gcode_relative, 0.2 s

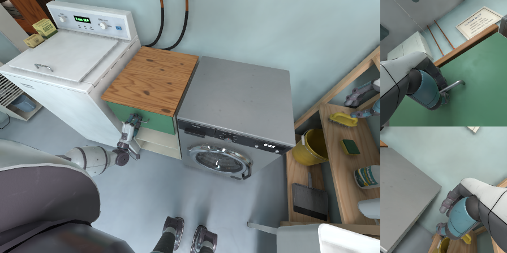R 630 -438 1081, 16 3 -99, 97 18 17, 27, tips 21 34 153, 30 82 154, 6 82 154. L 542 470 744, 97 1 -25, -25 0 -97, 3, tips 21 -44 153, 30 -65 152, 6 -69 153. Base. Head 17 58. Camera 141 21 1492, 50 15 -85, 30 -96 0

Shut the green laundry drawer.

T1 G91 G1 X0.0 Y0.0 Z0.0 A0.0 B0.0 C0.0 S26.6
T2 G91 G1 X-1.0 Y-0.2 Z-0.4 A0.0 B0.0 C0.0 S40.7
T2 M100 (thumb) -0.3 10.1 0.6
T2 M100 (index) 0.0 -7.0 0.2
T2 M100 (middle) 0.4 -3.0 -0.6
